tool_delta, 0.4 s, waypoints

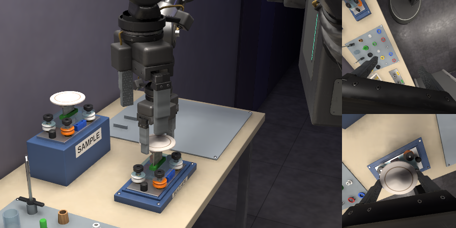R -26 606 1188, 0 100 0, 61 0 79, 92. L -40 328 748, 0 100 0, 49 0 -87, 110. Camera 728, 1 41 91, 100 -1 0

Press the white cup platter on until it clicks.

R499500506500500501491 L500499500
